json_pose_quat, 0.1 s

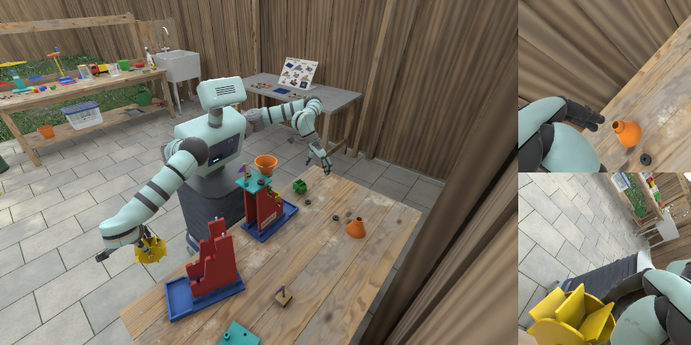R 357 -501 234, 8 19 -98, -94 34 -1, 39, tips 13 12 104, 18 63 105, 3 63 105. L 559 160 276, 0 0 -100, -100 0 0, 81, tips 13 10 103, 18 -89 104, 3 -90 105. Base. Camera 970 -599 867, -57 57 -59, 72 69 -3
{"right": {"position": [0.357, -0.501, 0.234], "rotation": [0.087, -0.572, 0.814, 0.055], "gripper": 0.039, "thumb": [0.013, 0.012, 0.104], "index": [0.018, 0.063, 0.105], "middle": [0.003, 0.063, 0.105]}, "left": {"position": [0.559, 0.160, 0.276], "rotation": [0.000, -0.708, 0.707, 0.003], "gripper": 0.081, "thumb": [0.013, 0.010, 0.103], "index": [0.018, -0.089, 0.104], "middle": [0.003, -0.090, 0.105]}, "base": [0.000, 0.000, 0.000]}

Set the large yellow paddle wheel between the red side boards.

{"right": {"position": [0.413, -0.481, 0.217], "rotation": [0.093, -0.571, 0.814, 0.053], "gripper": 0.024, "thumb": [0.014, 0.029, 0.101], "index": [0.017, 0.053, 0.103], "middle": [0.003, 0.056, 0.102]}}
